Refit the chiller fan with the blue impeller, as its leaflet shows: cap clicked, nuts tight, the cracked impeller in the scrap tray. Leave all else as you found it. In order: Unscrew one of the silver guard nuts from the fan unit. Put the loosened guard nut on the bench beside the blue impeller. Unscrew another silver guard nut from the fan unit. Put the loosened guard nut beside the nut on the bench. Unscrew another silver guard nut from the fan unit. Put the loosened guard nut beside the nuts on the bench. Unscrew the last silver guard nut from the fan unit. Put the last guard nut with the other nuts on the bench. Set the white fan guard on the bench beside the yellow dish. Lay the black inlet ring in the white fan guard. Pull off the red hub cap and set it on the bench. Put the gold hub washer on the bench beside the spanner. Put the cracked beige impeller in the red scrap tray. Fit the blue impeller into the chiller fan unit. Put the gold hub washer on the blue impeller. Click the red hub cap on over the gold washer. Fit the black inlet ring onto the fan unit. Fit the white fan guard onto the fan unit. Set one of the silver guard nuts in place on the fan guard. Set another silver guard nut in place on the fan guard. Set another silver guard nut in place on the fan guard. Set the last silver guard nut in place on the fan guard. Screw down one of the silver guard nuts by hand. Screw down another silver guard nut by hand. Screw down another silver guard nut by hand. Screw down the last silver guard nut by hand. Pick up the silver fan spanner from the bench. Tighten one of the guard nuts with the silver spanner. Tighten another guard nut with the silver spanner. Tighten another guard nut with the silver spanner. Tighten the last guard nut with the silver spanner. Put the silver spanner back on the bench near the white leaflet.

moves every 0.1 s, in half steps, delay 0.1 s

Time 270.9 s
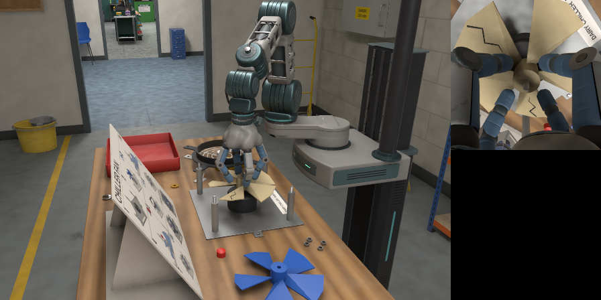C522 R509627503500600500524500403052t500465657i535500658m500536658r465500657e537524559

Rt500505500i495500500m500495500r505500500
hold
Rt500505500i495500500m500495500
Rt500505500i494500500m500495500r505500500
Rt500505500i495500500m500495500r504500500
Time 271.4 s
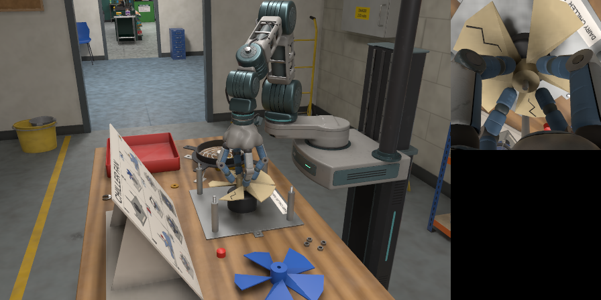C522 R509627503500600500524500403043t500470657i531500658m500531658r469500657e537524559

Rt500505500i495500500m500495500r504500500
Rt500505500i494500500m500495500r505500500
Rt500499500i499500500m500495500
Rt500501499i498500499m500498499r501500500
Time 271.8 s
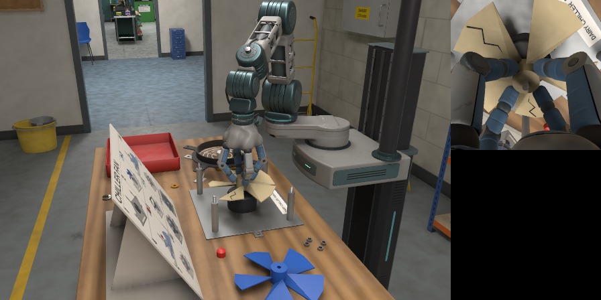C522 R509626503500600500524500403033t500474658i526500658m500526658r474500658e537524559

Rt500513494i481500491m500482491r517500492
Rt500524488i465500480m500467481r532500481
Ri466500480m500468481r532500481
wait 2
R500488500
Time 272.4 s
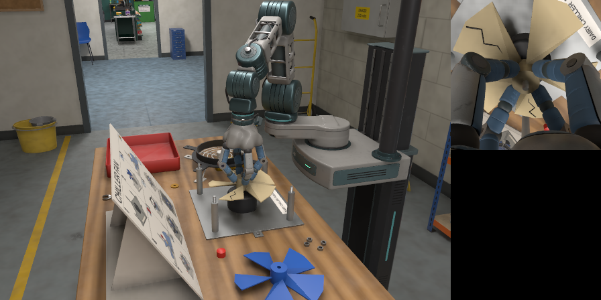C522 R509627503500600500524500403029t500476657i524500657m500524657r475500657e537525559

R500476500
R500470500
R500470500
R500472500
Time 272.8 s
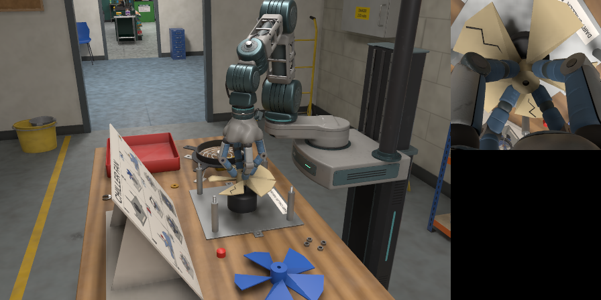C522 R509621503500600500524500403029t500476657i524500657m500524657r475500657e538524561

R500472500t500523488i466500479m500467480r533500480
R500472500t500525486i462500475m500463476r536500476
R500470500t500528484i459500471m500459472r540500473
R499470501t500529483i457500469m500458470r542500471
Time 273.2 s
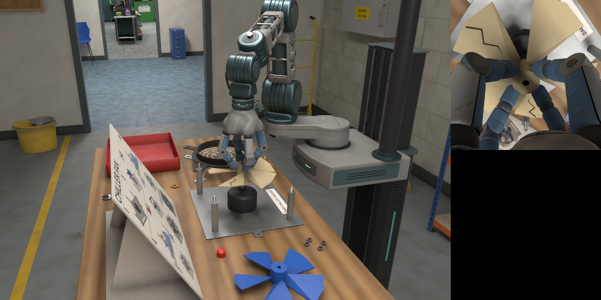C522 R509615503500600500524500403029t500476656i524500657m500524657r476500657e539523563

R496470504
R481468518
R463468539
R437476565
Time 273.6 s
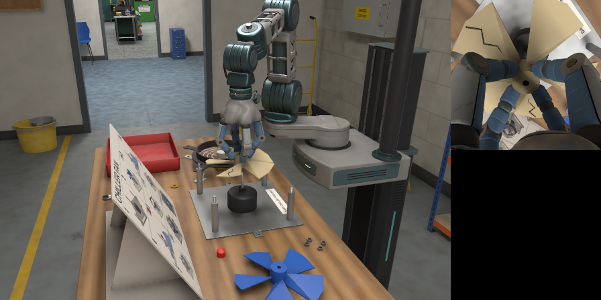C522 R505608507500600500524500403029t500476656i524500657m500524657r476500657e540523567

R417488584
R406498596
R406504598e477508534
R406510598
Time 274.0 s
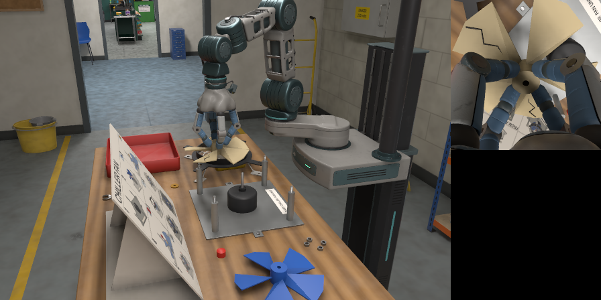C522 R486607526501600500525499403029t500476656i524500657m500524657r476500657e536523574

R406514598
R406518596
R406520596
R406522598
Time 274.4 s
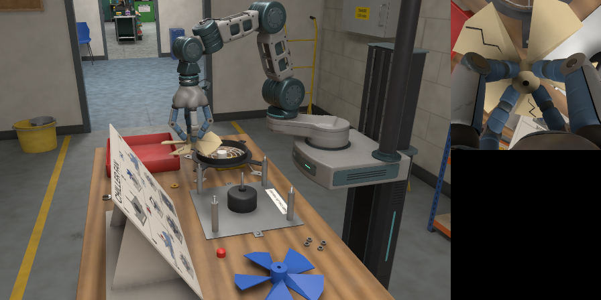C522 R466611547501600500525499403029t500476656i524500657m500524657r476500657e527526579

R407522597
R406524596
R405526594
R405528594
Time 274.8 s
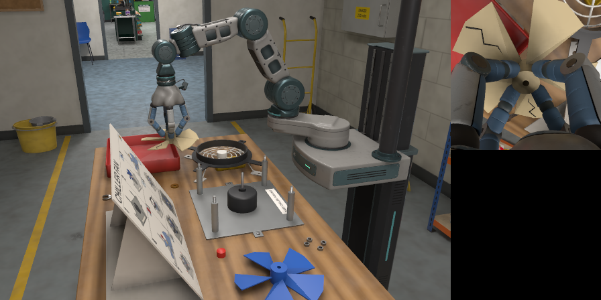C522 R449615565501600500525499403029t500476656i524500657m500524657r476500657e517531582

R407530591
R416530586
R425528574
R440526556
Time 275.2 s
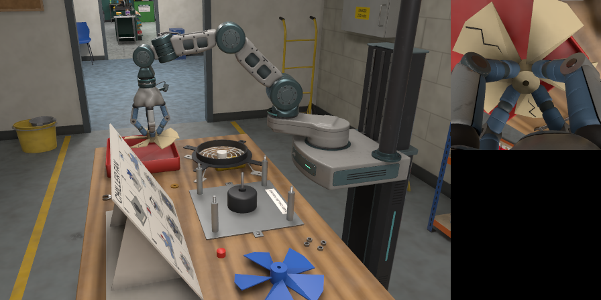C522 R428622587501600499525499403029t500476656i524500657m500524657r476500657e499545589

R459524538
R477514517
hold
hold
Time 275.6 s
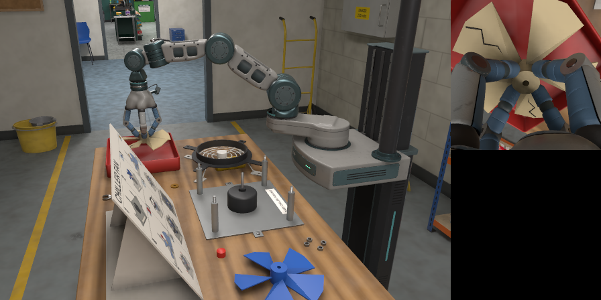C522 R423625592501600500525499403029t500476656i524500657m500524657r476500657e494551591

hold
hold
hold
R493520499501500501500
R486542500t500528484i457499468m500458469r542499470
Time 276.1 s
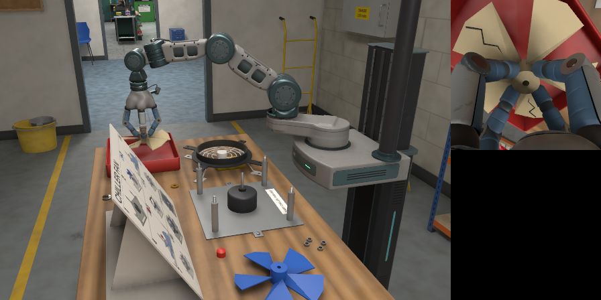C522 R422625592500600500524500403029t500476656i524500657m500524657r476500657e493551590

R487560498
R493564499
R499554499
R499538499
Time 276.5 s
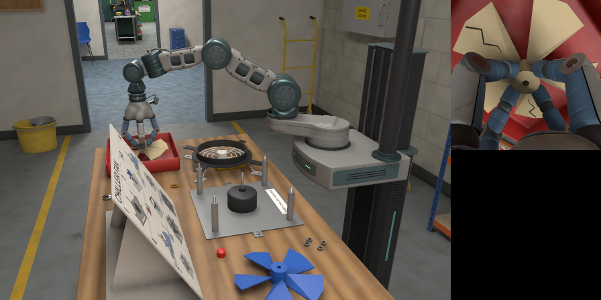C522 R420638592500600500524500403029t500476656i524500657m500524657r476500657e490556590

R500520500
hold
hold
hold
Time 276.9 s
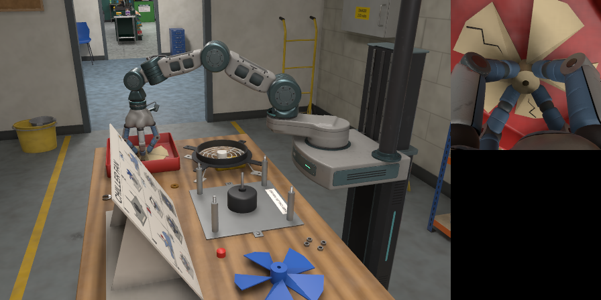C522 R420642592500600500525500403029t500476656i523500657m500524657r476500657e490557590

Rt500515493i476499487m500476488r523499488
Rt500501500i500500501m500500501r501500500
Rt500498500i502500500m500502500r498500500
R500502500t500496500i504500500m500504500r496500500
Rt500491499i510500499m500509499r491500499
Rt500489500i511500499m500510499r490500500
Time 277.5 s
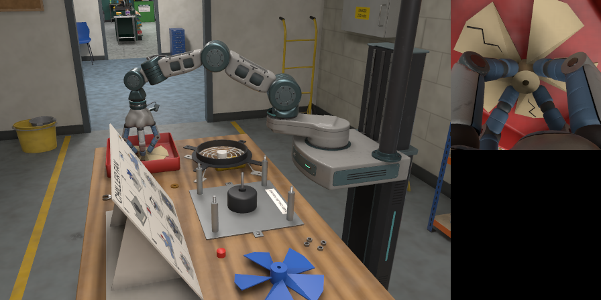C522 R420642592500600500524500403036t500473657i527500658m500528657r472500657e490557590

Rt500493500i508500500m500507500r493500500
Ri503500500
R500484500
R500456500
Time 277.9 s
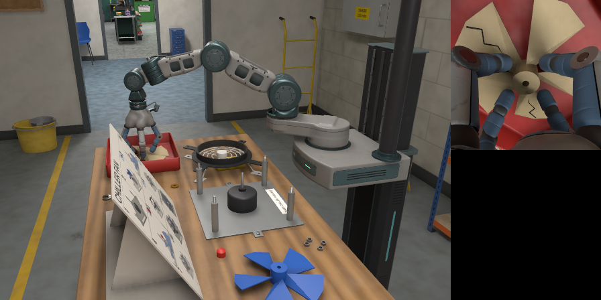C522 R420642592500600500525500403052t500464657i536500657m500535657r464500657e490557590

R511434483
R530428454e535452488
R547436423500500500500
R560450407
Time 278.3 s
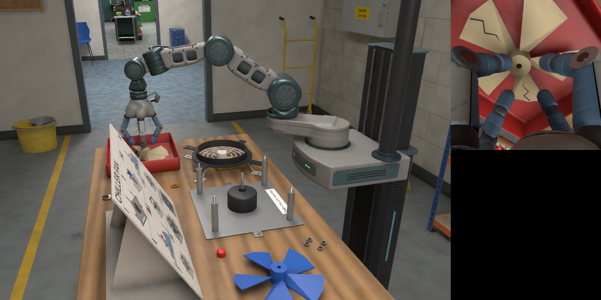C522 R423630587499600500525501403053t500464657i536500657m500536657r464500657e494550588

R566464396
R567472392
R567476392
R569480390
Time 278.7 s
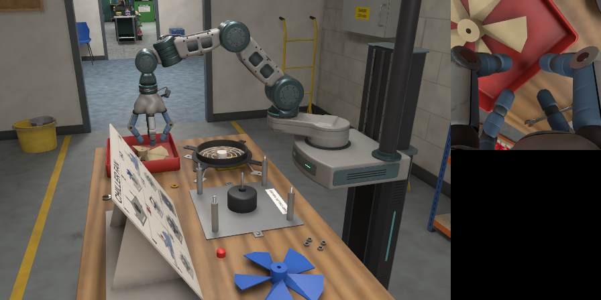C522 R438621563499600501524501403053t500464657i536500657m500536657r464500657e508537578

R570484389
R569486390
R569488390
R569490390
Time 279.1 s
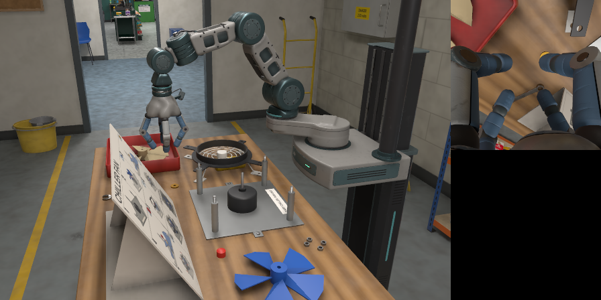C522 R451618543499600501524501403053t500464657i536500657m500536657r464500657e515532571

R569492390
R569492390
R569494390
R566496390e516504451
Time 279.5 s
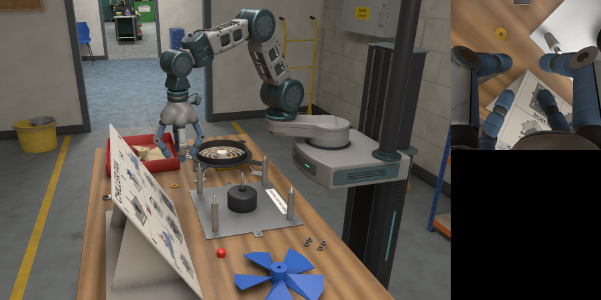C522 R468616516499600501524501403053t500464657i536500657m500536657r464500657e522530559

R567498392e513508448
R567500392
R569502390
R570502389
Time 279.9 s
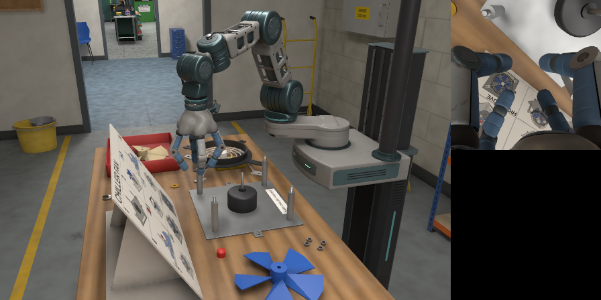C522 R482615493499600501524501403053t500464657i536500657m500536657r464500657e525531546

R569502390
R567506392
R567510392
R567512392
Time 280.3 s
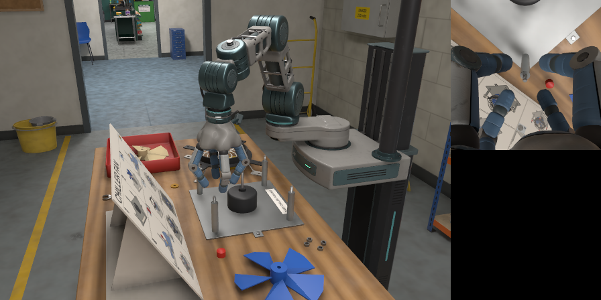C522 R497616469499600501524501403053t500464657i536500657m500536657r464500657e529535529

R569514390
R569518390
R567522392
R564528394
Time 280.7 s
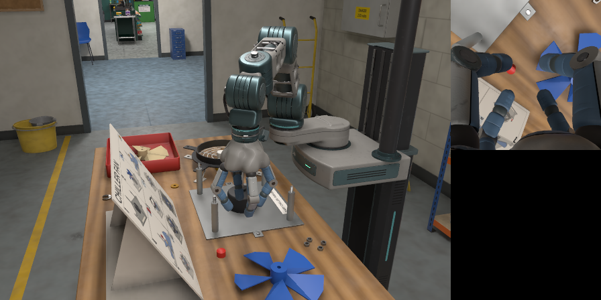C522 R512620446500600501524501403053t500464657i536500657m500536657r464500657e535542510

R560538404
R551546418
R537550441
R519548468e507536470
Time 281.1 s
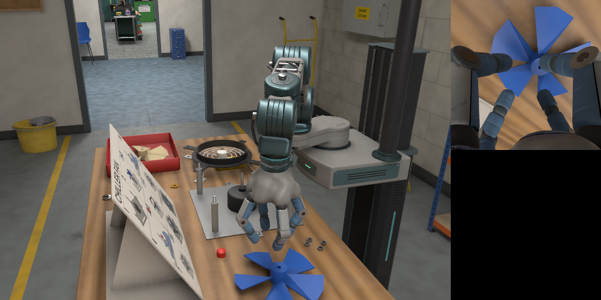C522 R524628427500600501524501403053t500464657i536500657m500536657r464500657e541552494

R506536489
R499518499
hold
hold
